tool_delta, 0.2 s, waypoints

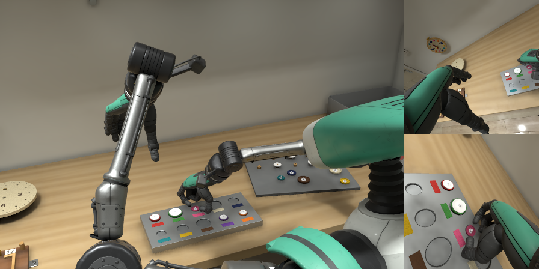R -38 723 1000, -1 100 -1, -81 0 58, 16, tips 17 25 105, 17 69 107, 6 44 69, -9 40 62, -21 40 56. L -135 393 770, 0 100 0, 57 0 -82, 96, tips 15 12 123, 21 -106 124, 4 -106 125, -13 -107 122, -28 -104 102. Base. Camera 1578, -1 44 90, 100 3 0

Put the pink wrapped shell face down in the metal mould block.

R500500491500500500504t500497501i499503501m500500504r500500502l500500503 B500500500
